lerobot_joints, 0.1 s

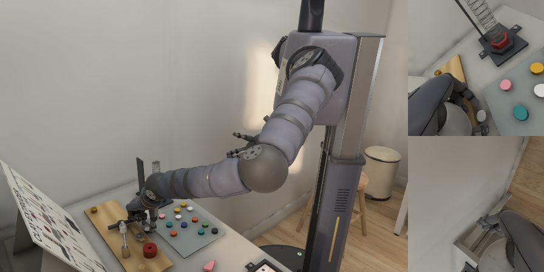R joints -60 19 -12 128 -69 -15 -124, 272 -201 96, 94 32 11, 20 -25 -95, 96, tips 15 -12 123, 21 106 124, 4 106 125, -13 107 122, -28 104 102. L joints 46 57 -76 87 81 -30 -23, 526 275 23, 0 0 -100, -72 70 0, 18, tips 15 -24 124, 15 -70 125, 6 -43 74, -10 -40 66, -22 -39 60. Torso joints 727. Base. Camera 279 1027 638, 9 -92 -38, -100 -10 0
{"right_j1.pos": -59.5, "right_j2.pos": 19.3, "right_j3.pos": -11.8, "right_j4.pos": 127.5, "right_j5.pos": -69.0, "right_j6.pos": -15.1, "right_j7.pos": -124.3, "right_grip.pos": 100, "right_thumb_x.pos": 15.0, "right_thumb_y.pos": -12.0, "right_thumb_z.pos": 123.1, "right_index_x.pos": 21.1, "right_index_y.pos": 105.7, "right_index_z.pos": 124.2, "right_middle_x.pos": 4.0, "right_middle_y.pos": 106.3, "right_middle_z.pos": 125.3, "right_ring_x.pos": -12.5, "right_ring_y.pos": 106.7, "right_ring_z.pos": 121.6, "right_little_x.pos": -28.1, "right_little_y.pos": 104.4, "right_little_z.pos": 102.2, "left_j1.pos": 45.7, "left_j2.pos": 56.8, "left_j3.pos": -75.9, "left_j4.pos": 86.6, "left_j5.pos": 81.4, "left_j6.pos": -29.8, "left_j7.pos": -22.7, "left_grip.pos": 19, "left_thumb_x.pos": 14.9, "left_thumb_y.pos": -23.5, "left_thumb_z.pos": 124.3, "left_index_x.pos": 15.2, "left_index_y.pos": -70.4, "left_index_z.pos": 125.1, "left_middle_x.pos": 6.4, "left_middle_y.pos": -43.3, "left_middle_z.pos": 74.2, "left_ring_x.pos": -10.2, "left_ring_y.pos": -40.2, "left_ring_z.pos": 66.0, "left_little_x.pos": -21.7, "left_little_y.pos": -38.9, "left_little_z.pos": 59.9, "t1.pos": 727.2, "forward.pos": 0.0, "left.pos": 0.0, "turn_left.pos": 0.0}

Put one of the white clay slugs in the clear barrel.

{"right_j1.pos": -59.5, "right_j2.pos": 19.3, "right_j3.pos": -11.8, "right_j4.pos": 127.5, "right_j5.pos": -69.0, "right_j6.pos": -15.0, "right_j7.pos": -124.3, "right_grip.pos": 100, "right_thumb_x.pos": 14.9, "right_thumb_y.pos": -12.0, "right_thumb_z.pos": 123.1, "right_index_x.pos": 21.1, "right_index_y.pos": 105.6, "right_index_z.pos": 124.3, "right_middle_x.pos": 3.9, "right_middle_y.pos": 106.3, "right_middle_z.pos": 125.3, "right_ring_x.pos": -12.6, "right_ring_y.pos": 106.7, "right_ring_z.pos": 121.6, "right_little_x.pos": -28.2, "right_little_y.pos": 104.3, "right_little_z.pos": 102.2, "left_j1.pos": 45.1, "left_j2.pos": 56.1, "left_j3.pos": -75.9, "left_j4.pos": 85.6, "left_j5.pos": 81.7, "left_j6.pos": -29.2, "left_j7.pos": -23.4, "left_grip.pos": 19, "left_thumb_x.pos": 14.9, "left_thumb_y.pos": -23.6, "left_thumb_z.pos": 124.3, "left_index_x.pos": 15.2, "left_index_y.pos": -70.0, "left_index_z.pos": 125.0, "left_middle_x.pos": 6.3, "left_middle_y.pos": -43.8, "left_middle_z.pos": 73.9, "left_ring_x.pos": -10.3, "left_ring_y.pos": -40.3, "left_ring_z.pos": 66.5, "left_little_x.pos": -21.5, "left_little_y.pos": -38.9, "left_little_z.pos": 60.0, "t1.pos": 727.3, "forward.pos": -0.3, "left.pos": 0.0, "turn_left.pos": 0.0}
